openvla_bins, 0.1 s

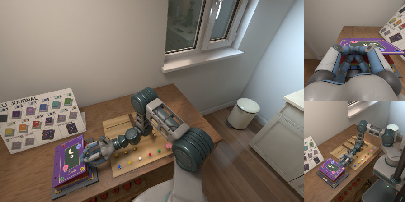R -336 289 691, -91 39 -15, -16 1 99, 4, tips 0 -11 156, 11 0 156, 0 12 156, -12 0 157. Base. Camera 793, 0 -73 -69

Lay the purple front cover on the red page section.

128 129 129 128 128 128 0 128 128 128 128 128 128 128 128 128 128 128 128 128 128 128
